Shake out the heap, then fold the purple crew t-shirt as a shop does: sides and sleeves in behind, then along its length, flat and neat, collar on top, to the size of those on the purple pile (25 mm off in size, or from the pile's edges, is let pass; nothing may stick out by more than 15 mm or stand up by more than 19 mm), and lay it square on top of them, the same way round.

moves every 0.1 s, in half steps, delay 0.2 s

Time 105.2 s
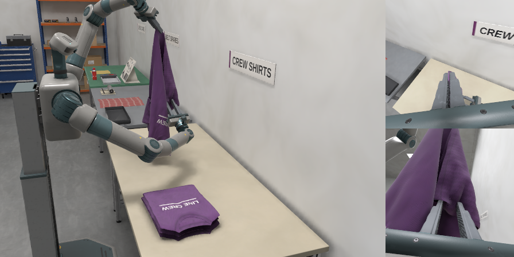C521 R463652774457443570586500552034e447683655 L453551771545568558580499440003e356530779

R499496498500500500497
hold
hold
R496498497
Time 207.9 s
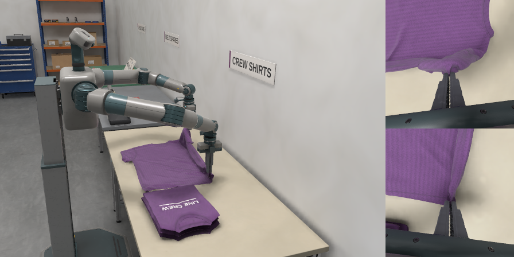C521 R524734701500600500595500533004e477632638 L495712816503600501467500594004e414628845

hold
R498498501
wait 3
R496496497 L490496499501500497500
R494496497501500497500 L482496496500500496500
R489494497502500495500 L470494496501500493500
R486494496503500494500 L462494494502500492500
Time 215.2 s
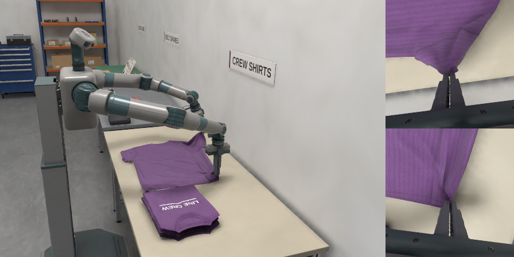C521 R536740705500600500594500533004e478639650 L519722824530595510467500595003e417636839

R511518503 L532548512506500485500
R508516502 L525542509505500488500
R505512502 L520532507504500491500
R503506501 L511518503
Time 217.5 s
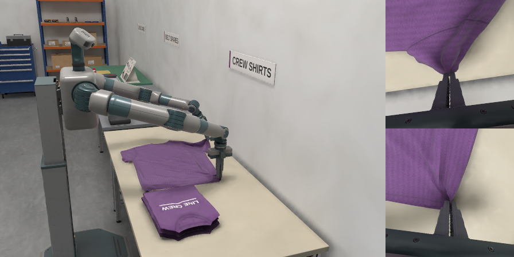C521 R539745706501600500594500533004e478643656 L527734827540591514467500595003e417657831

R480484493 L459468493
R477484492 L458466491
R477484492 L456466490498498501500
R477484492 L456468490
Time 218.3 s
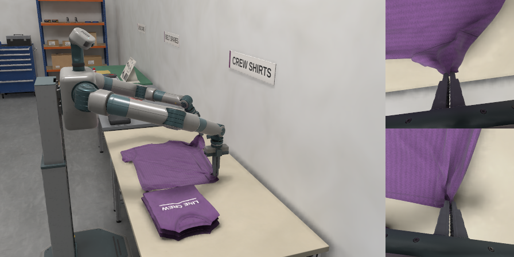C521 R534740704500600500594500533004e478639649 L515725824540591514467500594003e408655843

R476490490504500491500 L450482489501500497500
R476492490505500488500 L449486487501500497500
R475492491504500486500 L448488488503500496500
R476494493506500485500 L448488488
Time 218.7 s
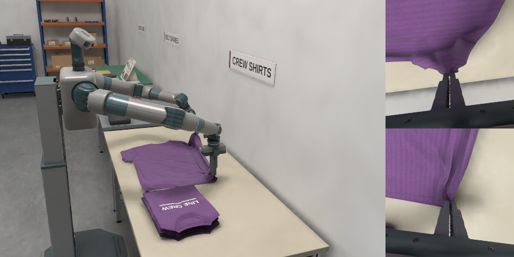C521 R531739703504600502594496533004e477637643 L507721823541590514467500594003e403654849

R476494493506500485500 L449490490502500495500
R476496493506500485500 L450492489
R477496492505500488500 L449498487502500495500
R477500492505500488500 L451504486502500495500
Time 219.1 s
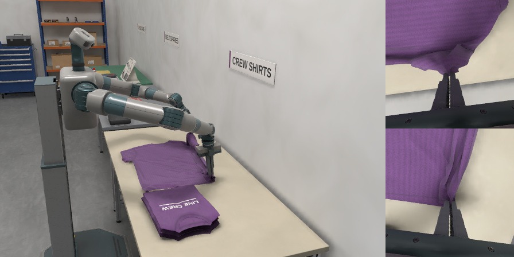C521 R527738702512599504594487532004e476635635 L499719821544589515467500594003e397655853

R480502493504500491500 L453514485502500495500
R481506495504500491500 L455518484502500495500
R481506495504500491500 L456520486502500495500
R481506495504500491500 L455522484502500495500
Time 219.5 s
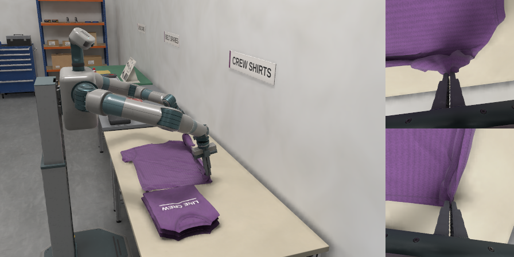C521 R524738701519598507593480532004e474634629 L492721819546587516467500594003e392656857

R481506495504500491500 L456522486502500495500
R483506494501500490500 L456520486503500494500
R483506494501500490500e496500489 L455520484503500494500
R482506496504500491500 L455520484503500494500
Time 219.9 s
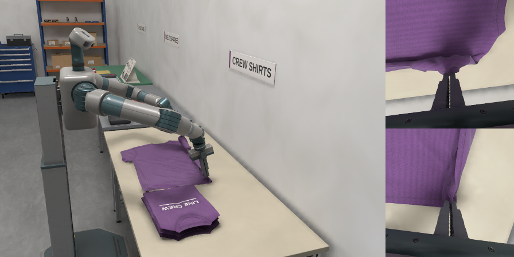C521 R521740700523597509592475531004e473635625 L485724816549586517467501594003e387659859

R482506496504500491500 L454522487502500495500
R482506496504500491500 L454522487502500495500
R481508495502500492500 L455522484501500493500
R481506495502500492500 L455524484502500495500
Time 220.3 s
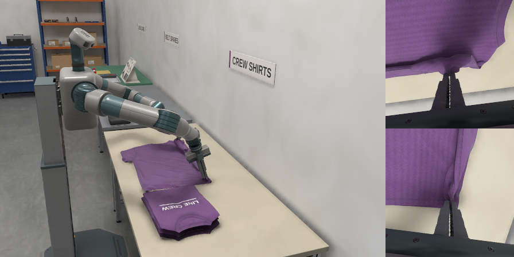C521 R519741699529595510590470531004e472635623 L478728814552583518467500594003e382663860

R481506495502500492500 L457524485502500495500
R482508496 L457524485
R482508496502500495500 L456524483501500497500
R484508495502500495500 L456526483501500497500
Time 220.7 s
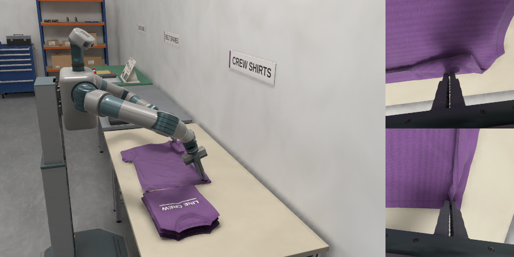C521 R516742698533594512589465531004e471637620 L471732812555582519467500594003e377666861

R484506495503500494500 L456526483503500496500
R483506494503500494500 L456526483503500496500
R482506496 L456524483
R485506497502500495500 L464520485501500497500e488508500
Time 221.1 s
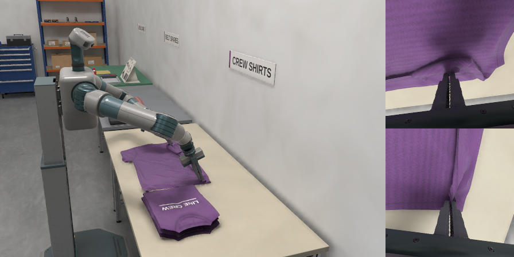C521 R514744697536593513587462530004e469639618 L464736809556581519467500594003e373670861

R490504499 L475514489e507484505
R492502498 L484510493e523466508
L489508488499500498500e542448509
R494500497 L493508474497502499500e575418504
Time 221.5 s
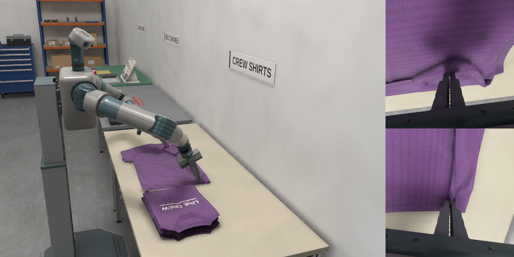C521 R511745697538591513586459530004e468641616 L459740807557579520467500594003e371672861

R495500498 L492506473e604386497
R495502498501500497500 L488504495500500500500e619354491
R495502498 L482504517502498503500e594372489
R492502498 L479504521503496505500e557418491
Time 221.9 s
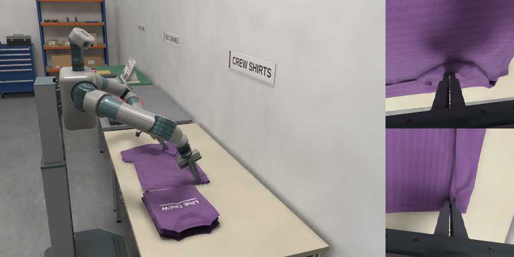C521 R511745697538591513586459530004e468641616 L458741803559579519468502595003e381661862

R492500498501500497500 L481504511e525464495
Le511490496
L494500501
hold
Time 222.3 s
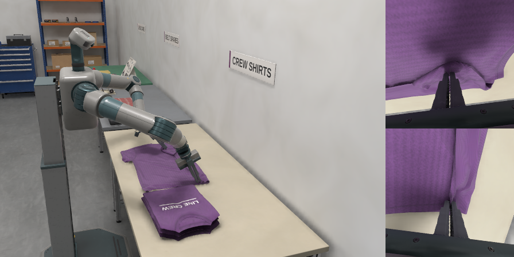C521 R510746696540591514586458530004e467642615 L455742805557579520466500594004e392645860

R498498501
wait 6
R490490499498492501525 L492490498499500503532
R481478499497486502532 L485480497498500505538
R470462499493476504500 L477464497496500509500
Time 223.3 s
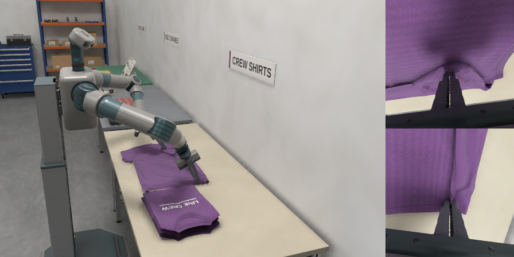C521 R510746697540591514586458529004e467642615 L455742805557580521466500594004e393645860

R458450498491470505508 L472454495495500512516
R451440498490464506500 L467444493494500515500
R445434496489460504509 L464438493494500515507
R443430497487458505500 L463434491494500517500
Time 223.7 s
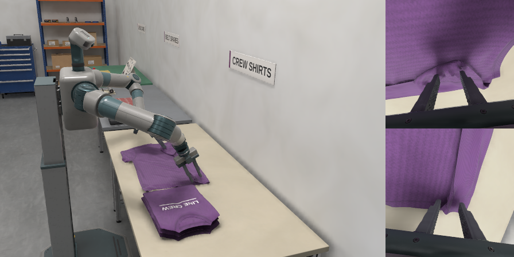C521 R506742696537592515583460540044e467638613 L452738805554582519466500594050e392641862

R442430495487456505508 L461434492494500517508
R442430495488456507500 L461434492494500517500
R442430495488456507508 L459436493494500517508
R442430495488458507500 L459434493494500517500
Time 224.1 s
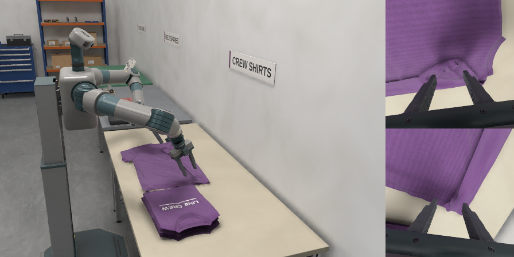C521 R497731696531594517572465560061e466630609 L447728804546587516466500594065e390632864

R442430495486458508508 L459434493494500517507
R442430495486458508500 L461434492494500517500
R442430495488456507508e495444498 L460434490495500519508e489436504
R442430495488456507500 L461434492495500519500e486436503
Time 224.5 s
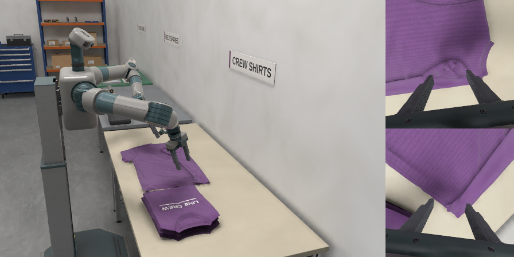C521 R488720695524596517556472578077e465621606 L440717802538592513466500594080e387622867

R442430494488456507508 L458434491495500519508e485434502
R442428494488458507500 L459432493494500517500
R442428494488458507508 L458434491494500517507
R442430494486458508500 L459434493494500517500
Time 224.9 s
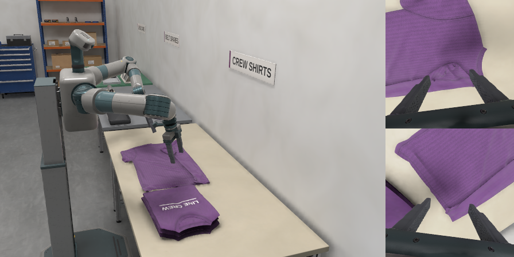C521 R479709694516597515536480591093e463612605 L434707801528595510466500594096e385612868

R444430494486456508508 L459434493494500517508
R444430494487456505500 L461434492494500517500
R443430493487456505508 L460434490495500519507
R442430494488456507500e494450515 L460432490495500519500e479452500
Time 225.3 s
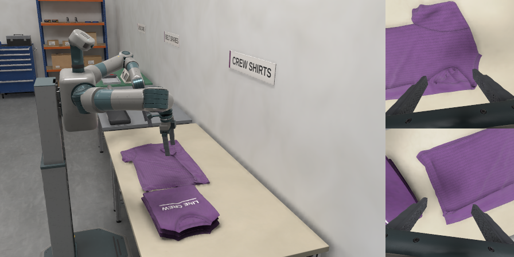C521 R470697693509599511513487598109e462605605 L428696800519598507467500594111e380604869

R443428493488458507507 L459432493495500519507e477454499
R446432493488460507500 L461436492494500517500e475460500
R449436494488462507504 L464440493493500516503e477468499
R456448495490468506500 L468450492494500515500
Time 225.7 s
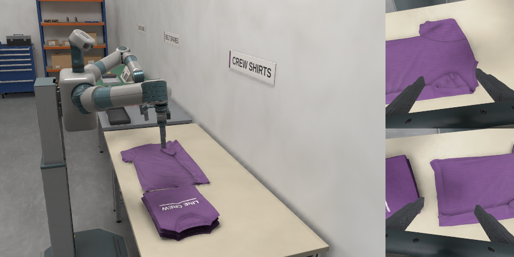C521 R461686692504600506489494599124e461597606 L422685799509599503467500594125e376596869

R466458496491474505500 L475460496
R479474496495484503500 L485476497
L492488498499500503500
hold
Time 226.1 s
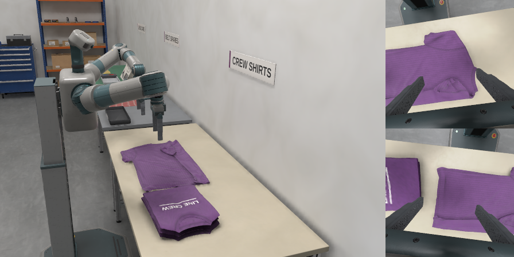C521 R454677692501600501470499595128e460590609 L417677798502600500467500594128e373591869

R497498499
hold
hold
hold
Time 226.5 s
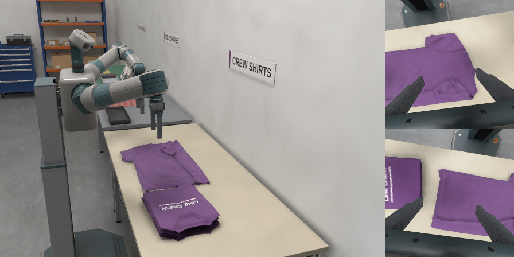C521 R453675691500600500466500594128e460589609 L416675797500600500467500594128e372591869

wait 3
L511510503
L524522507500500500494
L544540514
L558554518500502500495
L571564520e542536493
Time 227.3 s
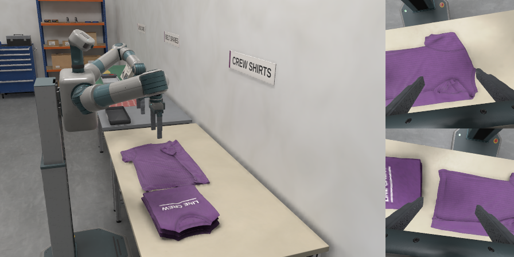C521 R453675691500600500467500594128e460589609 L417677798500600500466500594122e373592869

L577570523500500500495e548538487
L581574526e552540482
L583576525502500499495
L583576525
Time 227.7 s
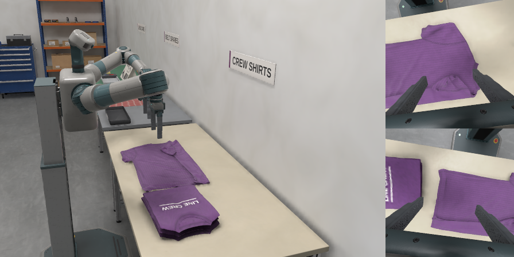C521 R453675691500600500467500594128e460589609 L428686801499600499467500594112e379597867

L584574524501500497495
L583576525501500497500
L584576527501500497495
L584576527e554546470
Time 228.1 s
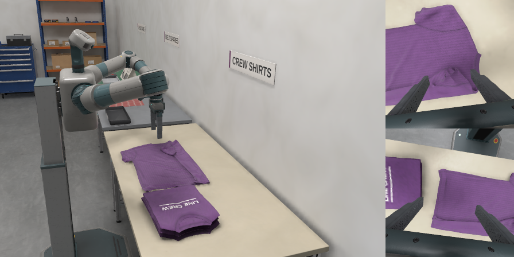C521 R453675691500600500467500594128e460589609 L442699805499600500467500594102e388605865

L583574525501500497495
L580570524
L574566523
L563554518
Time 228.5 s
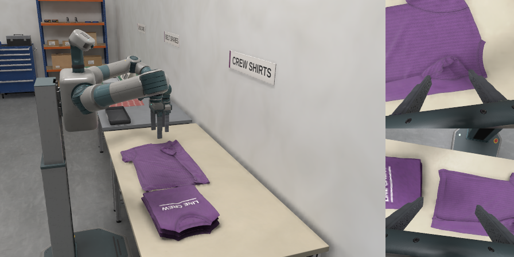C521 R453675691500600500467500594128e460589609 L456712809499600500467500594092e396612860

L549542514
L530524509
L514510504501500497497
L503502501499500498497
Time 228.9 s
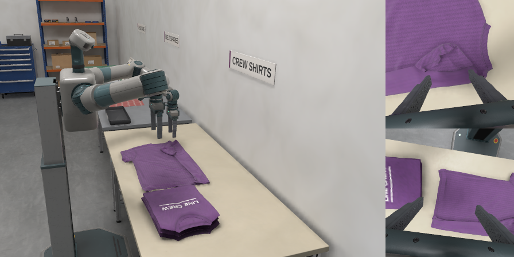C521 R453675691500600500467500594128e460589609 L467722813499600500467500594092e402619856

hold
L498498501500500500500
hold
L499498498
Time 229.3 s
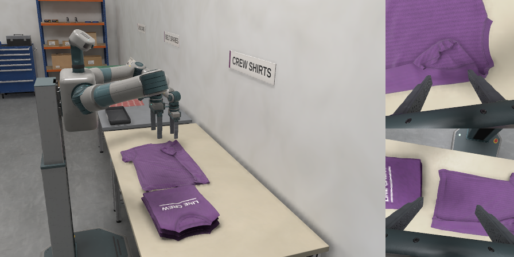C521 R453675691500600500467500594128e460589609 L469723813500600500467500594089e403621855

hold
hold
hold
L497500499500494500500
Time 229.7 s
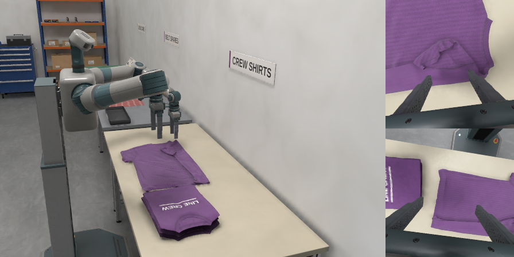C521 R453675691500600500467500594128e460589609 L469723813500600500467500594089e403621855

L499502498500486500495
L498504497500476500500
L500506496500468500496
L500506496499460498500
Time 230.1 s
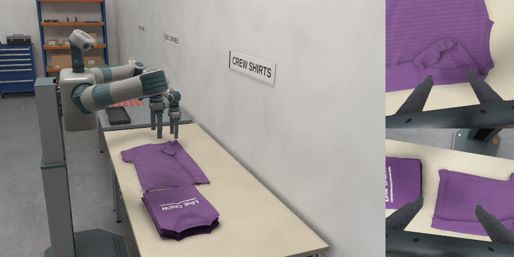C521 R453675691500600500467500594128e460589609 L469724813499600500463500593084e403621855

L500508496499456498495
L499508494500454500500
L499508494500454500495e512500489
L499508494500454500500e511504491
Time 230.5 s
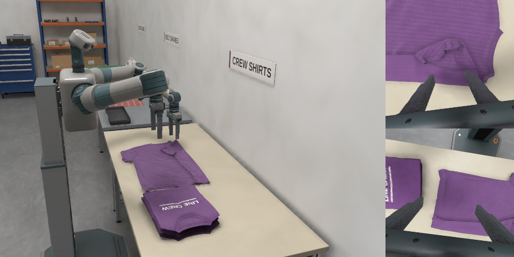C521 R453675691500600500467500594128e460589609 L469725812500600500444500583075e404622855

L499508494502454499496e508506493
L499510494500452500500e509510495
L499510494500452500495e510508492
L499510494500452500500
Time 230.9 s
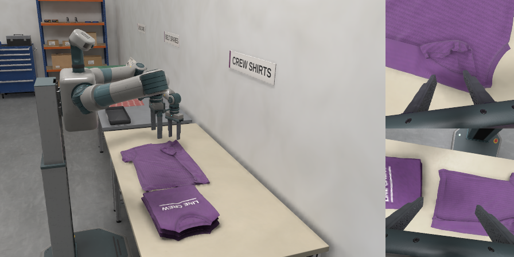C521 R453675691500600500467500594128e460589609 L469727811500600500424500565066e405622854

L499508494500454500496
L499510494500454500500
L499510494499454498495
L499510494499454498500
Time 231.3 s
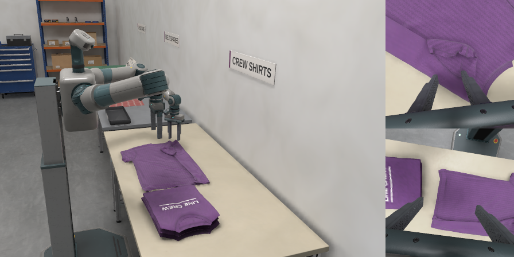C521 R453675691500600500467500594128e460589609 L469728810500600500410500543057e406623853

L499508494500454500496
L500508496500454500500
L500508496500452500495
L499508494502452499500
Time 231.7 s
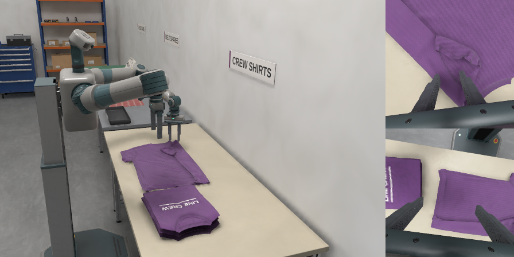C521 R453675691500600500467500594128e460589609 L470730809500600500402500518048e406624853

L499508494500452500496
L499510494500454500500e510502490
L499510494500454500495e510502490
L499510494500454500500e510504490
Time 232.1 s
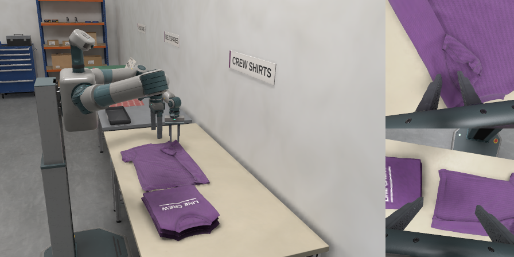C521 R453675691500600500467500594128e460589609 L470732808500600500400500491039e407626852

L499508494500454500496e504512495
L500508496499454498500e506514494
L500508496499454498495
L500508496499454498500
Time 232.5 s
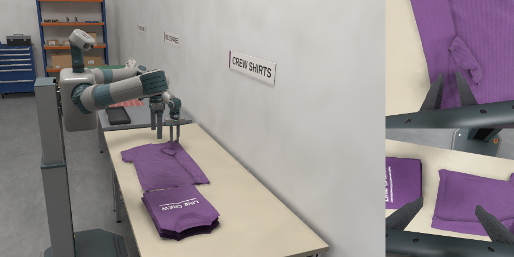C521 R453675691500600500467500594128e460589609 L470734807500600500406500465030e408626851

L499510494500452500496
L499510494502452499500
L499514494502456499500
L500532496500468500500
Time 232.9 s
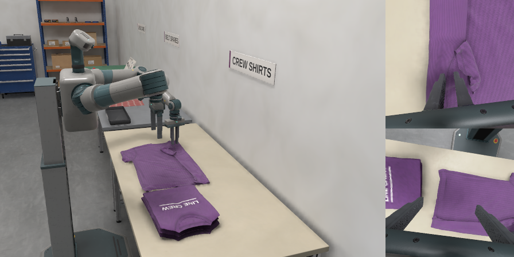C521 R453675691500600500467500594128e460589609 L470736807500600500419500442021e409627850

L498550497500482500500
L497558499500492500500
L497552499
L498534501
